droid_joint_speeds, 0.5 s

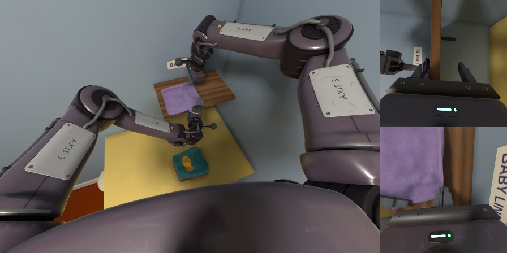R joints 105 20 -116 62 -57 19 38, 688 -115 401, 27 20 -94, 94 15 31, 3. L joints 86 -7 -141 81 25 -70 25, 587 -146 331, 94 -33 -11, -10 4 -99, 74. Torso joints 942. Base. Camera 128 -14 840, 54 -10 -83, -18 -98 0

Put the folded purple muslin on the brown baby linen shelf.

[0.02, 0.07, 0.02, 0.13, -0.01, -0.06, 0.04, 0.98, 0.01, -0.02, -0.02, 0.04, 0.02, -0.05, 0.00, 0.33, 0.000, 0.000, 0.000, 0.000]
